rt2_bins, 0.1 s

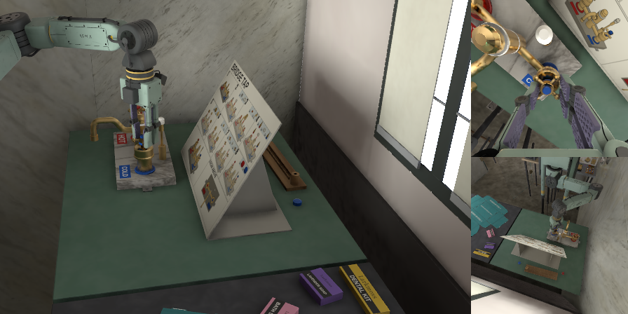R 609 129 881, 0 0 -100, 70 -72 0, 33. Base. Camera 527 -1089 1456, 22 86 -46, 97 -24 2

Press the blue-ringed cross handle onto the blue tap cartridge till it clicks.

0 128 128 125 128 128 128 202 128 128 128
